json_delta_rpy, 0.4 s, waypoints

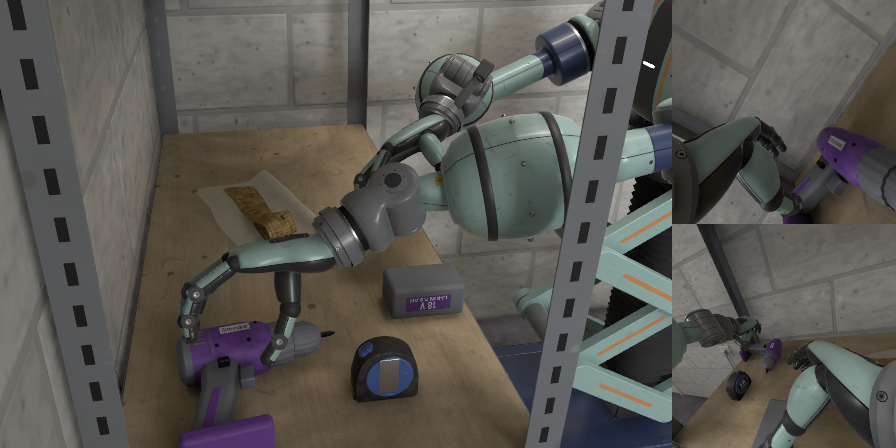R 567 230 131, 2 74 -67, 100 -1 1, 96, tips 15 -18 120, 21 112 121, 4 112 122, -12 113 118. L 814 440 99, 43 36 -83, -90 16 -39, 66, tips 14 -7 124, 21 -87 125, 4 -88 125, -12 -88 122. Camera 803 1014 534, -15 -87 -47, -99 16 0

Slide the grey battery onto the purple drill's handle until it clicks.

{"right": {"position": {"x": -1.5, "y": 5.1, "z": -13.2}, "thumb": {"thumb_x": 0.0, "thumb_y": -1.3, "thumb_z": -0.4}, "index": {"index_x": 0.0, "index_y": 0.7, "index_z": -0.2}, "middle": {"middle_x": 0.0, "middle_y": 0.3, "middle_z": -0.2}, "ring": {"ring_x": -0.1, "ring_y": -0.2, "ring_z": 0.1}}, "left": {"position": {"x": 2.9, "y": 3.5, "z": -9.3}, "rotation": {"roll": -0.5, "pitch": 0.1, "yaw": 1.5}, "grip": 0.68, "thumb": {"thumb_x": 0.1, "thumb_y": 0.2, "thumb_z": 0.0}, "index": {"index_x": 0.0, "index_y": -0.2, "index_z": 0.0}, "middle": {"middle_x": 0.0, "middle_y": -0.2, "middle_z": 0.0}, "ring": {"ring_x": 0.0, "ring_y": -0.2, "ring_z": 0.0}}}
